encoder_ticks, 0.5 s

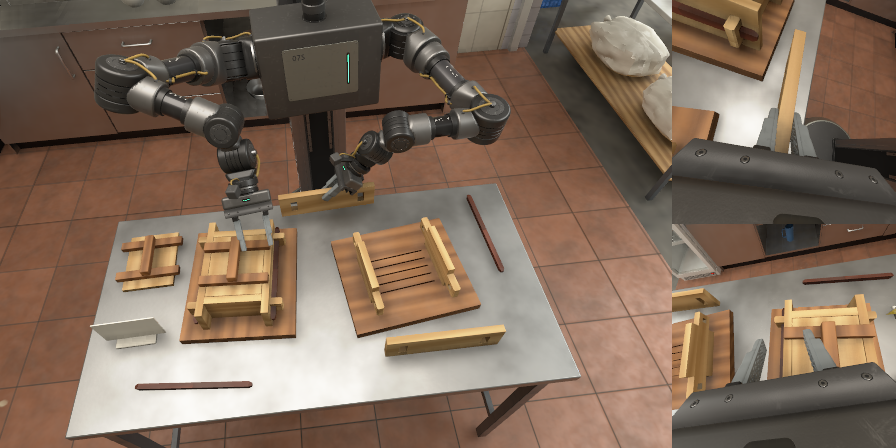R joints 121 37 -122 120 -57 -28 -15, 613 -250 1001, 71 3 -71, 4 -100 0, 53. L joints 83 23 -89 121 -49 -9 -90, 408 -49 898, -2 -67 -74, -100 3 0, 18. Torso joints 663. Base. Camera 1225 -148 1849, -59 9 -80, 19 98 -3
3428,2469,664,3412,1400,1727,1881,53,2992,2306,1035,3424,1490,1945,1029,18,663,0,0,2048

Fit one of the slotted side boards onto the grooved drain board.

3428,2469,664,3413,1399,1727,1882,53,3048,2451,1074,3355,1462,2123,939,0,663,0,0,2048
